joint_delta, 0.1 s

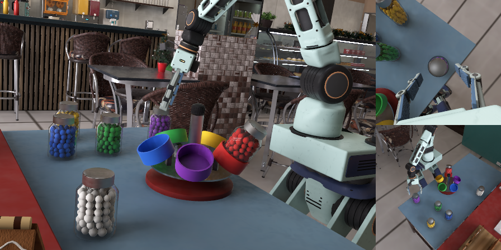R joints 16 24 -52 116 40 41 -56, 300 -401 135, 21 -16 -97, -60 -80 0, 98. Torso joints 286. Base. Camera 940 788 383, -51 -83 -23, -86 50 11

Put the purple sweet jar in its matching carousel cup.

R541543547503562467451500 T501 B500500500
